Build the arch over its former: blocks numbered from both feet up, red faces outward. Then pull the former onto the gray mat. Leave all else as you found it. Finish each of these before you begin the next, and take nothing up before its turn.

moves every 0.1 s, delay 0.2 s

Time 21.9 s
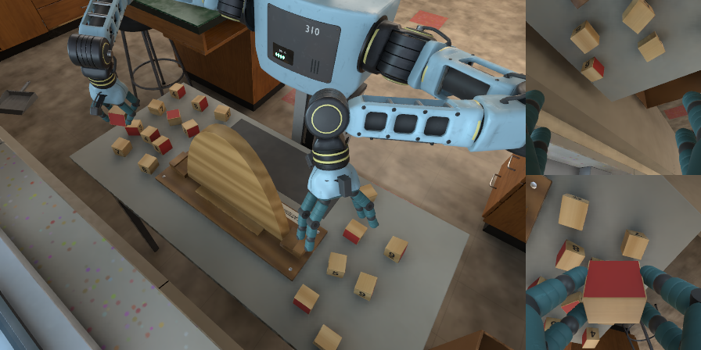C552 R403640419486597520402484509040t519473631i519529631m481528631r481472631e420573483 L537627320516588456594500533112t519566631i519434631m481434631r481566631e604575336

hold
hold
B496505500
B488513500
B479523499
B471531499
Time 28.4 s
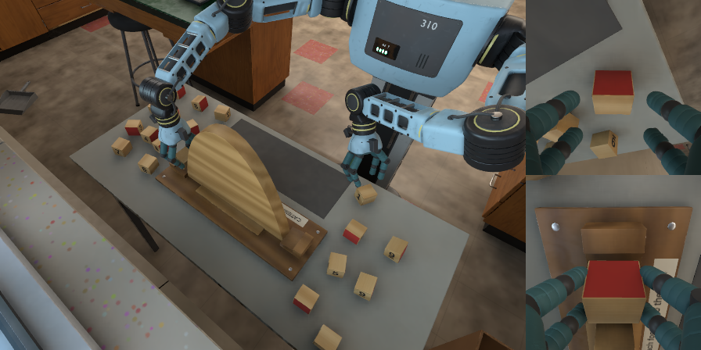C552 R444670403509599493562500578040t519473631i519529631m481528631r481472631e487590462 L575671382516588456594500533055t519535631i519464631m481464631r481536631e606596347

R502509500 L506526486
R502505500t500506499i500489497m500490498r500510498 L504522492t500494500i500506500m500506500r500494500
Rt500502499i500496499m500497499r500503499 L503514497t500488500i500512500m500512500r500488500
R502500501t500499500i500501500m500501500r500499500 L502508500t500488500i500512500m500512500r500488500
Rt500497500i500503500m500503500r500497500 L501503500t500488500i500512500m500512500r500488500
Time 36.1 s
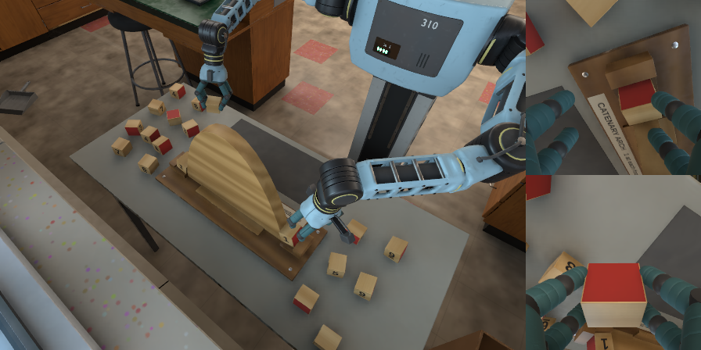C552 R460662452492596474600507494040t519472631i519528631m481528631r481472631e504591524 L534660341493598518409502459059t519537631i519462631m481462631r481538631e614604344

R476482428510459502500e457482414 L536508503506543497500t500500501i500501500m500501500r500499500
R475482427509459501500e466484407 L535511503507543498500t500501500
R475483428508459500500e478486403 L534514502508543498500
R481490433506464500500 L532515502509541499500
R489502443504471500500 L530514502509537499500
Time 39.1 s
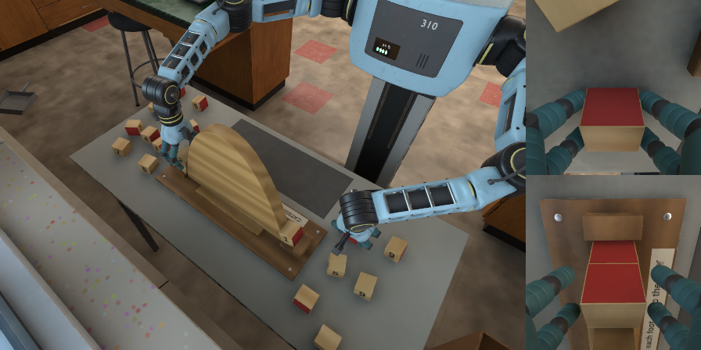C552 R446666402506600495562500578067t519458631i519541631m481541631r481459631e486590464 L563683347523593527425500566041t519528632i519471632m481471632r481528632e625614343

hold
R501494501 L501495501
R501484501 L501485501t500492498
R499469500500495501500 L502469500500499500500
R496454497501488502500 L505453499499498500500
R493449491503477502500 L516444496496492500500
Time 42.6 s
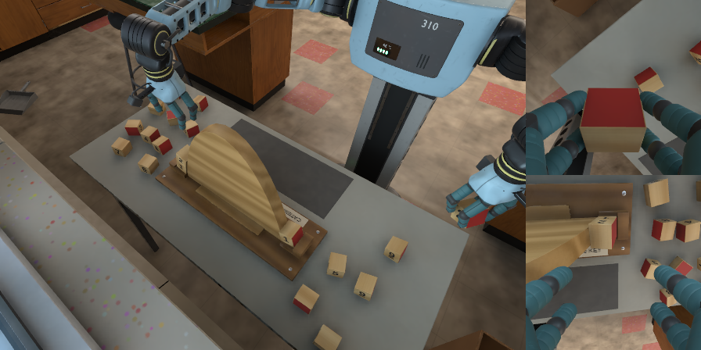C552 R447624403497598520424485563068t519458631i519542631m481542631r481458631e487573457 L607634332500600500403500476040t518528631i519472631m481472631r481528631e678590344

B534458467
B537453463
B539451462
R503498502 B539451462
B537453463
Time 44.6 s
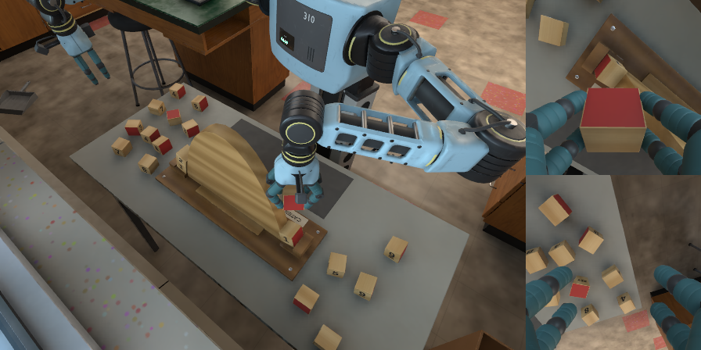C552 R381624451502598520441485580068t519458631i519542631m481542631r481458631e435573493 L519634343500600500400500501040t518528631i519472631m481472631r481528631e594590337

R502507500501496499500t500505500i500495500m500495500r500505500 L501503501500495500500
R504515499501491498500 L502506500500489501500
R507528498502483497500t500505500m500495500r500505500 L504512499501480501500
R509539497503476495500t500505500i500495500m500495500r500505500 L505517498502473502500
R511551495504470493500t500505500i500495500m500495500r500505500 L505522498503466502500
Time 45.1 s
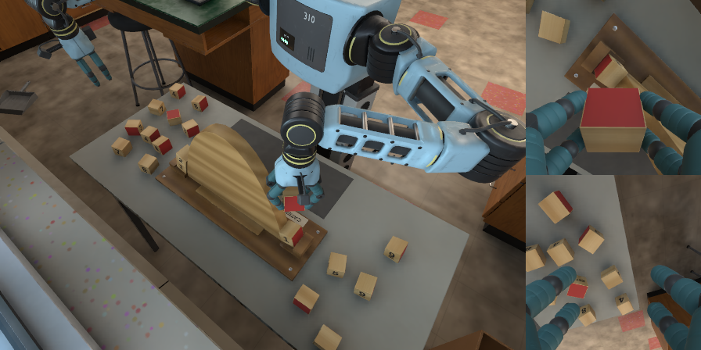C552 R382629450502598522434485574059t519463631i519538631m481538631r481462631e435575493 L519636343500600501401500490040t518528631i519472631m481472631r481528631e595590337

R512558494505466492500t500501500i500498500m500498500r500502500 L505526498503461502500
R513561493505464491500t500505500i500492499m500492499r500508499 L505529498503459502500
R513561494505464490500t500502500i500497500m500497500r500503500 L504531499503460502500
R512556495505467490500t500506499i500492499m500492499r500508499 L501533501503466501500
R511549496504472491500t500499500i500501500m500502500r500498500 L497534504503473501500
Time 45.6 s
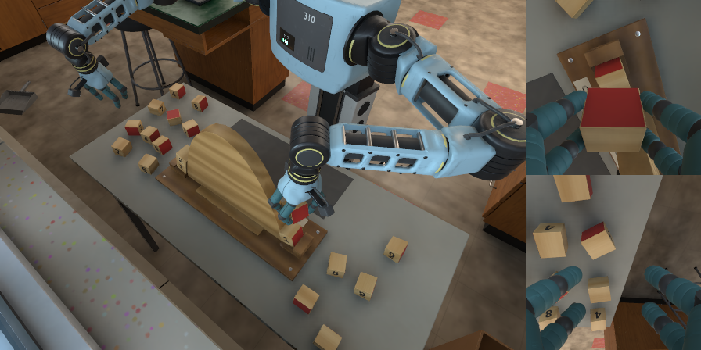C552 R387652448502595530406491534047t519468631i519531631m481531631r481469631e434585489 L521648342496600504420499440040t518528631i519472631m481472631r481528631e600591339

R508537496503478493500i500502500 L495531506502484500500
R506527497502485495500 L494525506
R504515499501491498500 L496514505
hold
L500501502499500501500
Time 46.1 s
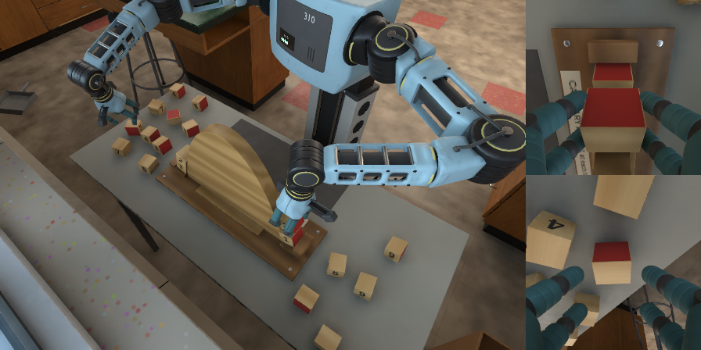C552 R390668446501594535400500504048t519468631i519532631m481532631r481468631e435593483 L519660343495600506437501423040t518528631i519472631m481472631r481528631e598594338

hold
hold
hold
R500504504 L499505502
R500509507 L499511503501500500500
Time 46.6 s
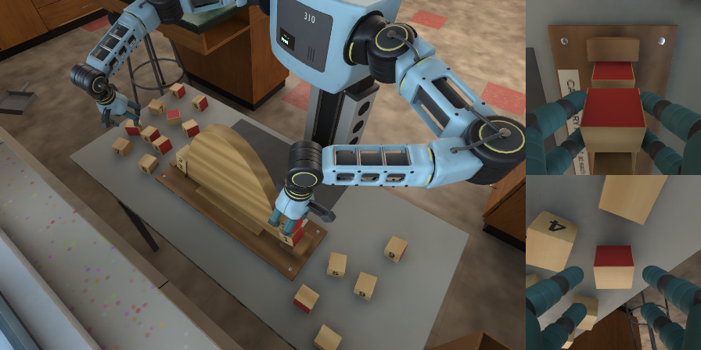C552 R390669446501594535400500502049t519468631i519532631m481533631r481467631e435593483 L518660344494600505437500423040t518528631i519472631m481472631r481528631e598594338

R500514510 L499515503
R500517511 L500514502
R500516510500501499500 L500509501
R500513509 L501505500t500494499i500510498m500510498r500490498
R500512507 Lt500498499i500504499m500504499r500496499
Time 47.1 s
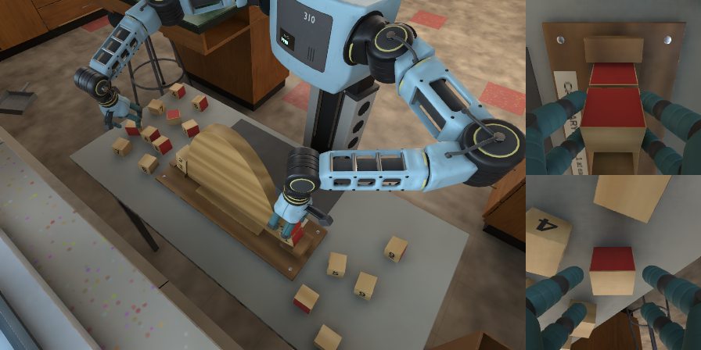C552 R389674449501594535400500503049t519468631i519532631m481533631r481467631e435595485 L518665344494600506437501423040t518528631i519472631m481472631r481528631e597596338

R500513506 L501501501t500501500i500499500m500499500r500501500
R499513505 Lt500503500i500497500m500497500r500503500
R499512503t500506500i500494500m500494500r500506500 Lt500505500i500495500m500495500r500505500
R499509501t500512500i500488500m500488500r500512500 Lt500514500i500486500m500486500r500514500
Rt500512500i500488500 Lt500512501i500488500m500488500r500512500
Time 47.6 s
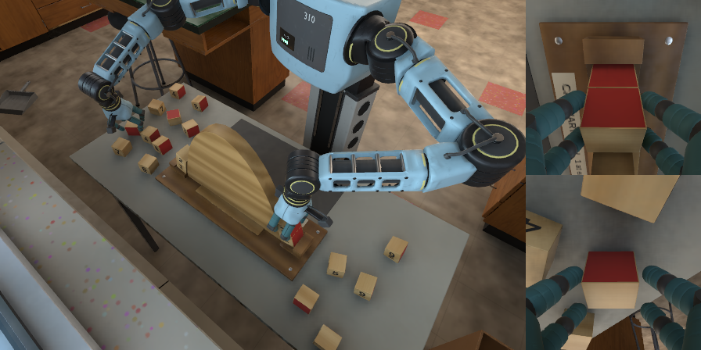C552 R389680451502594535400501504047t519468631i519532631m481532631r481468631e436598484 L518666344494600506437501423046t518531631i519469631m481469631r481531631e597596338

R500502501t500501500i500498500m500499500r500501500 Lt500508501i500492500m500492500r500508500
Rt500503499i500493498m500494499r500505499 Lt500502500
Rt500507497i500487496m500489497r500511497
Rt500509497i500485496m500486496r500514496
Rm500487497
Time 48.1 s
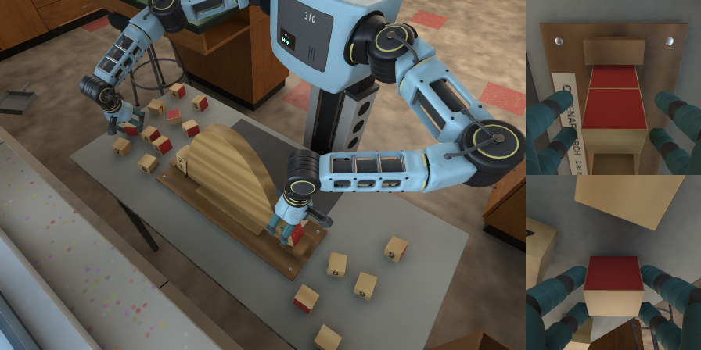C552 R389681451502594535400501503041t519472631i519529631m481529631r481471631e436599483 L518666344494600506437501423068t518542631i519458631m481459631r481541631e597596338

Rm500488497r500513497
R501495501 L501497500
R501486501 L501493500
R501472501 L501486500
R503456500499502501500 L502479500
R510451494498509504500 L502472500
R522454484497521507500e497472513 L503466499
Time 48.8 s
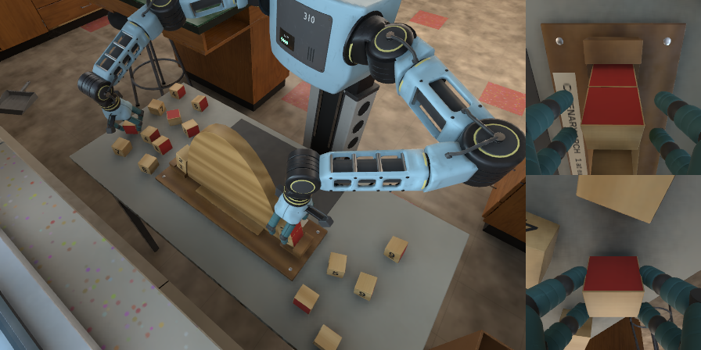C552 R389675451502594535400501503040t518472631i519528631m481528631r481472631e435595486 L518663344494600506437501422068t518542631i519458631m481459631r481541631e597595338

R532464475495532510500 L502462499
R538472470494539512500 L501458499
R540479468494542512500 L501456500
R541481467493544511500 L501453500
R542482466493544510500 L501454501
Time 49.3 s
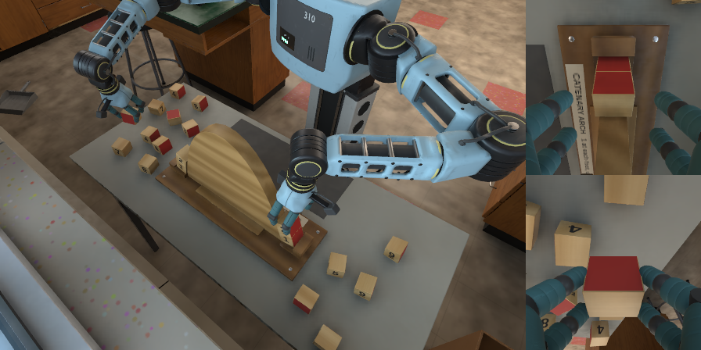C552 R399659442501596529408489539040t518472631i519528631m481528631r481472631e434585492 L519648343493600506437500423068t518542631i519458631m481458631r481541631e599591339

R542482466493544509500 L501456501
R542483466493544508500 L500462501
R542483467493544507500e502490491 L500467501
R541483467492544506500e502490488 L500474501
R541483467493545505500e503489488 L500481501
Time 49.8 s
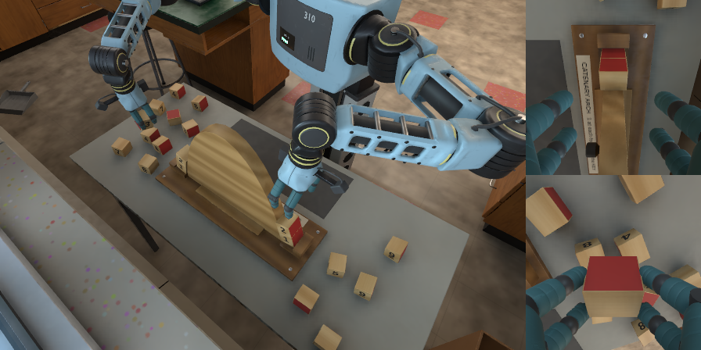C552 R416652428501598519452484586040t518472631i519528631m481528631r481472631e434582490 L519630343494600506437500422068t518542631i519458631m481458631r481541631e598589338

R541483467493545504500 L501488501
R541483468493545503500
R541483468493545502500
R541484467493544501500 L500499501
R540491468493540500500
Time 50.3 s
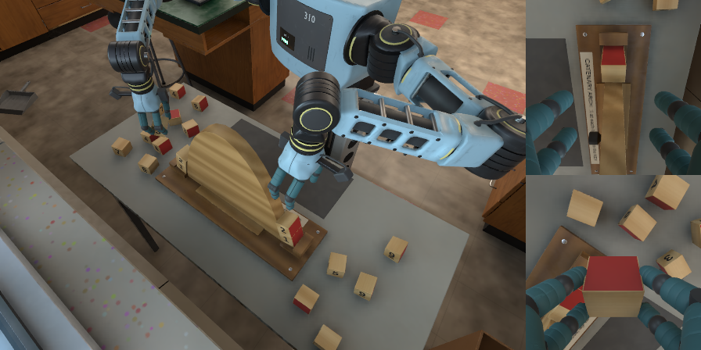C552 R433645413502600507515493599040t518472631i519528631m481528631r481472631e436577484 L519624343494600506437501423068t518542631i519458631m481458631r481541631e597588338

R536504472494534500500
R529514478496524499500
R520520486
R511517493
R505510498499502500500
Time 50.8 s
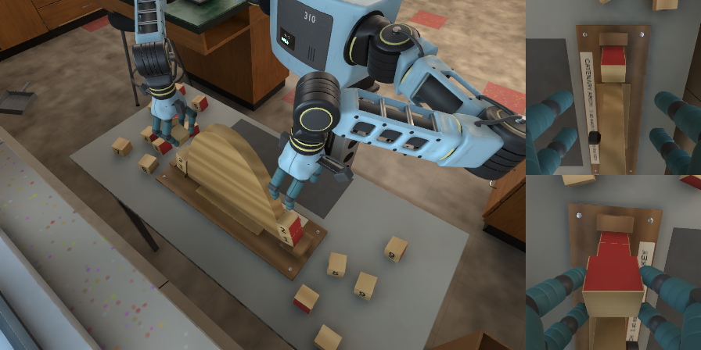C552 R448645400503600498560500580040t518472631i519528631m481528631r481472631e438578476 L519624343494600506437501423068t518542631i519458631m481458631r481541631e596588338

hold
hold
hold
R500500501
R500501501
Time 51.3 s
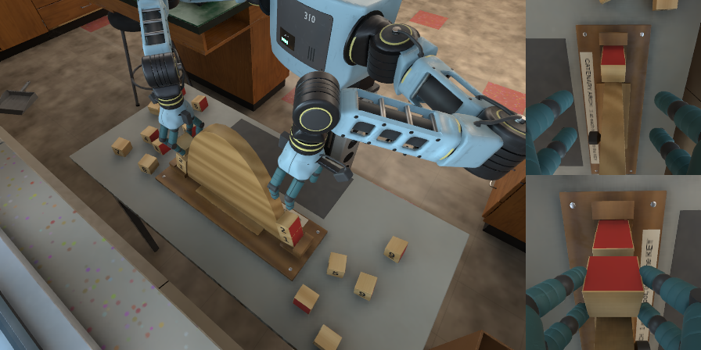C552 R450649399503600497563500578040t518472631i519528631m481528631r481472631e438579475 L519624343494600506437501423068t518542631i519458631m481458631r481541631e596588338

R501506501500499500500
R501511501
R501513501
R500512502
R500509502499500500500
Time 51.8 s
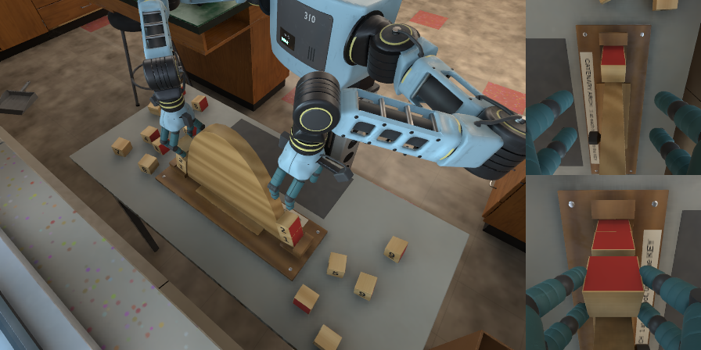C552 R450652399503600498562500578040t518472631i519528631m481528631r481472631e438580474 L519624343494600506437501423068t518542631i519458631m481458631r481541631e596588338

R500505502t500506499i500490498m500491498r500510498
R500502502t500502500i500497500m500497500r500503500
R500501502t500499500i500501500m500501500r500499500
Rt500497500i500503500m500503500r500497500
R500501501t500495500i500505500m500505500r500495500
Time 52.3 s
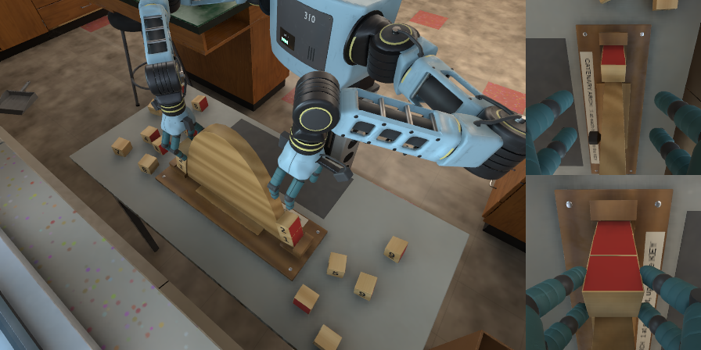C552 R450654399503600497562501578042t518471631i519529631m481529631r481471631e438581475 L519624343494600506437501423068t518542631i519458631m481458631r481541631e596588338

Rt500486500i500514500m500514500r500486500
Rt500489500i500511500m500512500r500489500
Rm500508500
hold
hold
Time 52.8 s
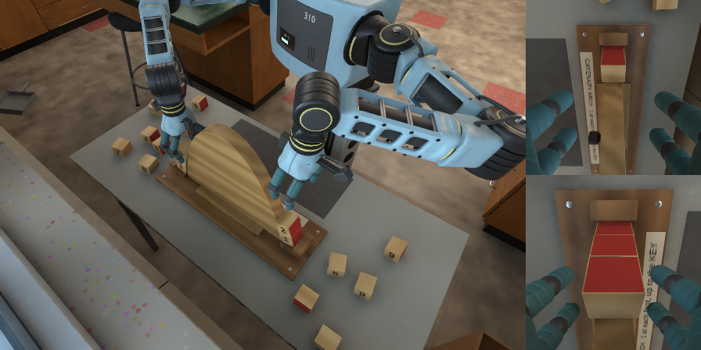C552 R449655399503600497562501578066t518458631i519541631m481541631r481459631e438582475 L519624343494600506437501423068t518542631i519458631m481458631r481541631e596588338

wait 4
R500499502
hold
hold
R499490502 L495495508t500495500i500504500m500505500r500495500
R499479504500499500500 L489490517501501501500e485499494
R497466510500493501500e499482510 L479482529502502502500t500495500i500504500e473498491
R495460519501485502500e498478518 L472476540503502502500t500498500e462497490
R491466532501474503500 L465471548503503503500t500495499i500508499m500507499r500492499
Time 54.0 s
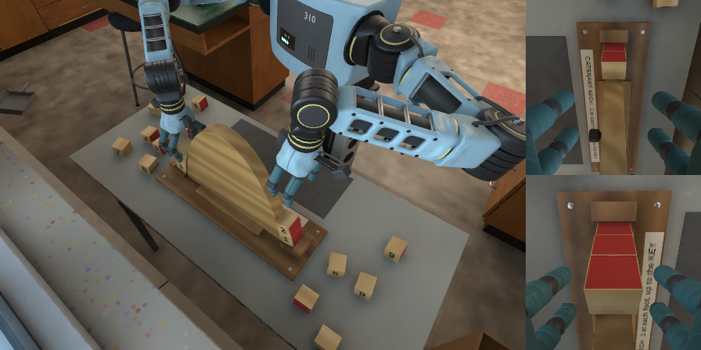C552 R449651399503600497562501579068t518458631i519542631m481541631r481458631e437579476 L517622346493600507436501423061t518538631i519461631m481462631r481538631e592588336

R490479543502464504500t500505500i500495500m500495500r500505500 L461468554504503503500t500498500i500502500m500503500r500497500
R488490550503458504500 L459466557504504503500t500500501m500500499r500501500
R488496552504455505500t500505500r500505500 L458466558505504503500m500498500r500503500
R488497552505454505500t500503500i500496500m500496500r500504500 L459467558505504504500t500501500i500499500
R488498553506454504500t500506500i500491499m500491499r500509499 L458471559505504504500e441478511
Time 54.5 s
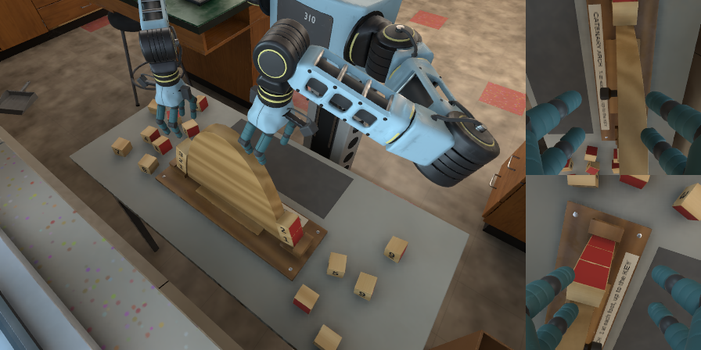C552 R445640414498600499523502597060t518462631i519538631m481538631r481462631e435574492 L501610366490599511433502426055t518535631i519465631m481465631r481535631e568586333

R488499552507454504500t500501500i500499500m500499500r500501500 L458481560505504505500e446478515
R488500552507454503500 L457493560505504505500e448482519
R489503551508454503500 L458511559505504505500
R489506551508455503500 L460527555505504506500
R489508550509455503500 L463543550505504506500
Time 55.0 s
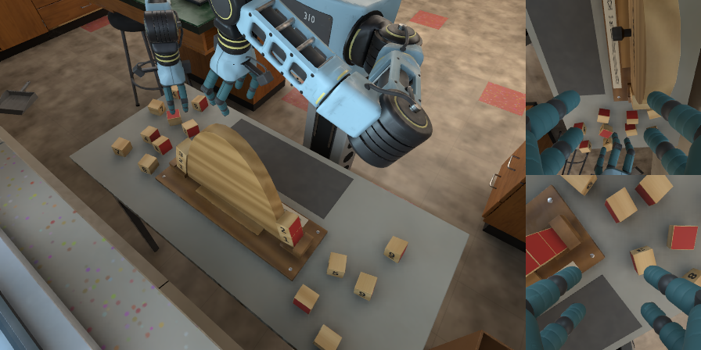C552 R440640433492600502464495593053t518465631i519534631m481534631r481466631e436575507 L485601388487598518429503430056t518536631i519464631m481464631r481536631e549579338

R489511549509455502500e514510541 L467552545505504506500
R490514548510455502500e516511539 L470558541505504505500
R490516547511455501500e518511540 L472560539505504505500
R490519546511455501500 L472561539505504505500
R491521545512456501500 L472561539504503506500
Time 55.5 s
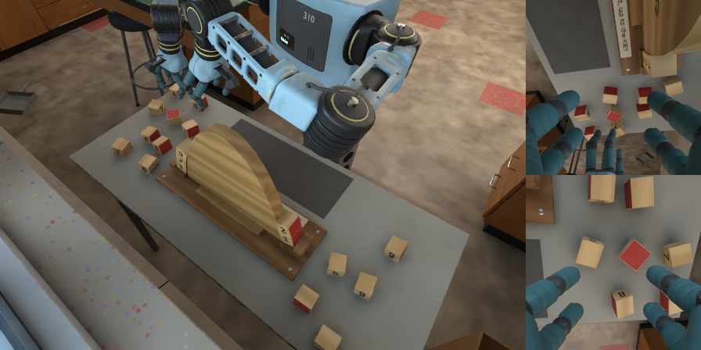C552 R435643454485599506415484551055t518465631i519536631m481535631r481464631e441579526 L469617410483595524425503434056t518536631i519464631m481464631r481536631e533585346

R491523544512456500500 L472561539504503506500
R491524544513456500500 L472561539504503506500
R491525544513456500500 L472561538504503506500
R491526544514456500500 L473561538504503506500
R491525544514457499500 L475557535504503506500
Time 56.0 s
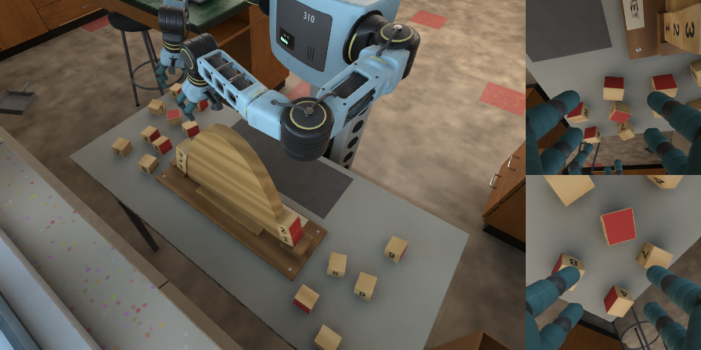C552 R430654475478597511404481480055t518465631i519536631m481536631r481464631e453588545 L455645428478592532421503439056t518536631i519464631m481464631r481536631e521600358

R491525544515457499500 L478551531503503505500
R492523541515460499500 L482540524502502505500
R493521537514464499500 L487529517502501504500
R495516529511472499500 L493517509
R496511521508480499500e511496507
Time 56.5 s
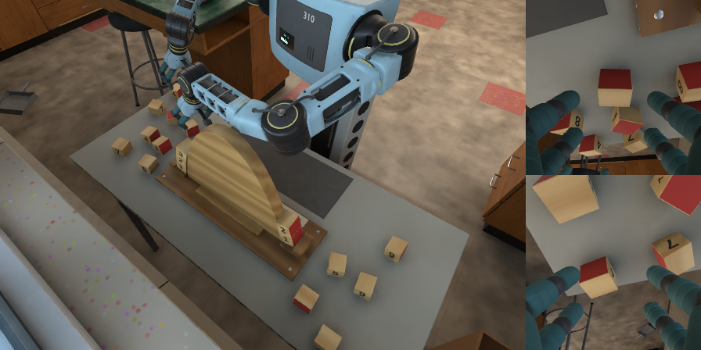C552 R425664494472595515434492425055t518465631i519536631m481536631r481464631e467592556 L445666442475590537418501442056t518536631i519464631m481464631r481536631e515610371

R498506512505489500500 L500503499500500501500
hold
R501500501501498500500
R501499500
hold
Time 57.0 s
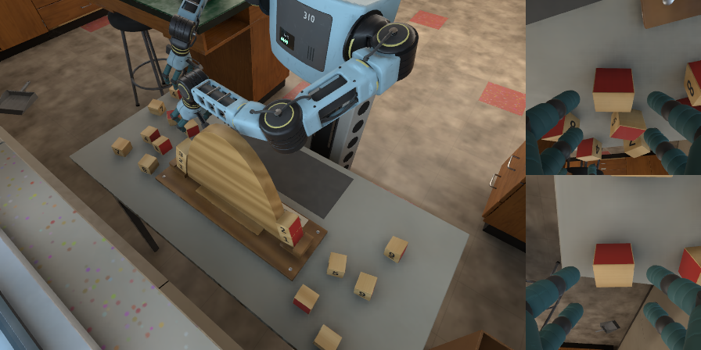C552 R424668501469594516453500412055t518465631i519536631m481536631r481464631e470591557 L443669444474589538418500443056t518536631i519464631m481464631r481536631e515612373

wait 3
R502499498 L502499499
hold
L502499499
hold
hold
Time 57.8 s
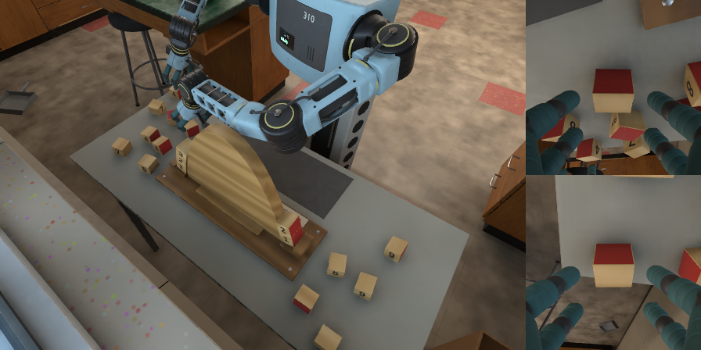C552 R424668500469594516454500411055t518465631i519536631m481536631r481464631e469591557 L444669444474589538418500443056t518536631i519464631m481464631r481536631e515612372

L499506504
L496514508
L493524512
L492529514
L493527511500500501500
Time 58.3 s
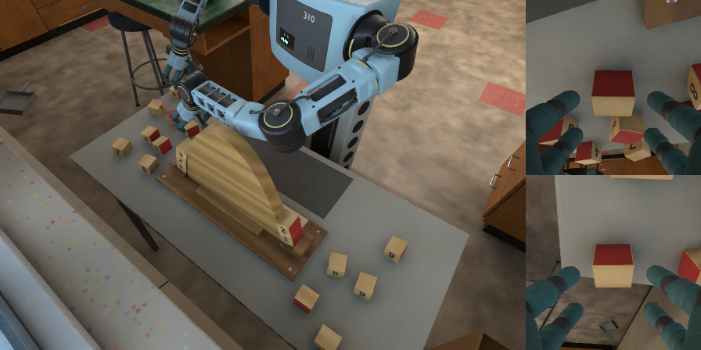C552 R424668500469594516454500411055t518465631i519536631m481536631r481464631e469591557 L442674446474589538418500443056t518536631i519464631m481464631r481536631e514613376

L497523506t500494500i500506500m500506500r500494500
L499515502t500488500i500512500m500512500r500488500
Lt500488500i500512500m500512500r500488500
L501502500t500488500i500512500m500512500r500488500
Lt500499499i500503499m500503499r500498499
